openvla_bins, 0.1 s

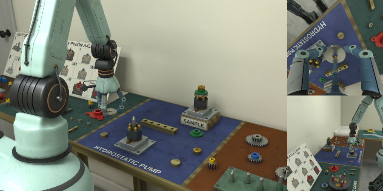R -135 62 1272, 3 92 39, 20 -39 90, 52, tips 0 -34 147, 28 16 146, -31 18 146. Base. Camera 657, -3 -93 -38

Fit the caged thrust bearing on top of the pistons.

142 125 117 128 128 128 66 128 128 128 128 128 128 128 128 128 128 128 128
